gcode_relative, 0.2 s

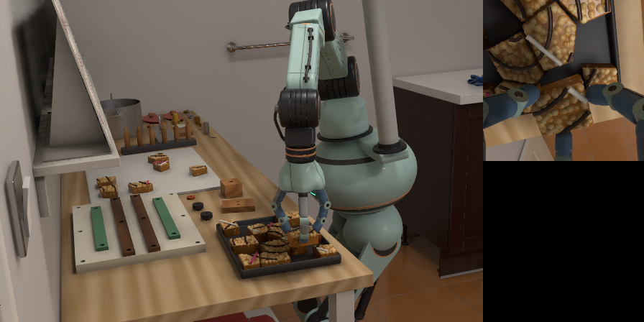R 256 581 926, 1 0 -100, -75 66 -1, 51, tips 0 -34 146, 28 16 146, -29 17 146. Base. Camera 566 1704 1418, -16 -95 -28, -98 18 -6

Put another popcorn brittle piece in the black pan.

G91 G1 X-0.1 Y-1.1 Z-11.5 A-3.7 B0.1 C-0.6 S36.0
